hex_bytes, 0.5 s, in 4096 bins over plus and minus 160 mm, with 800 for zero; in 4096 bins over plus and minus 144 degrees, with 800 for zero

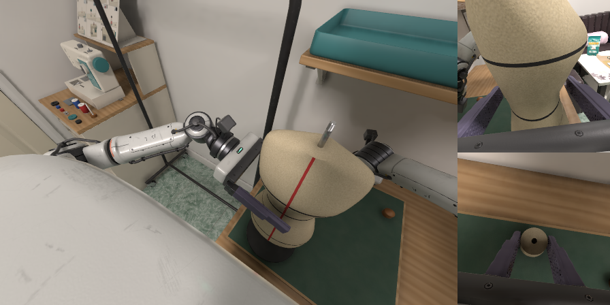R 411 546 372, 29 86 41, 82 0 -57, 47. L 136 343 167, 78 26 -57, -59 0 -81, 114. Base. Camera 588, 0 75 66, 100 0 0

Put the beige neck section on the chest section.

85F7DF22388C8E5701B968008008008008008001B7800800800
